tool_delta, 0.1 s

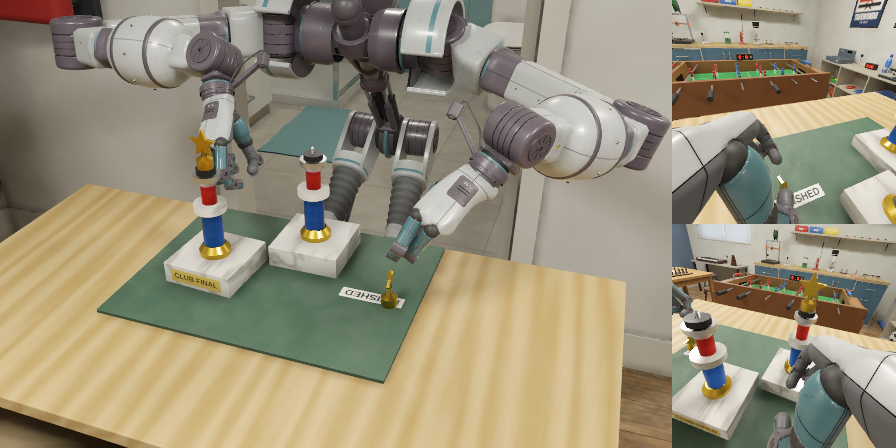R -176 600 1182, 38 91 -15, -36 0 -93, 23, tips 24 28 133, 25 88 135, 9 55 93. L 95 603 956, -49 83 26, 45 -1 89, 23, tips 24 -28 133, 25 -88 135, 9 -54 93. Camera 1558, -1 51 86, 100 1 0

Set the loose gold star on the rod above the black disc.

R500500500500500500501t500500500i500500500m500500500 L460489499506503493501t500500500i500500500m500500500
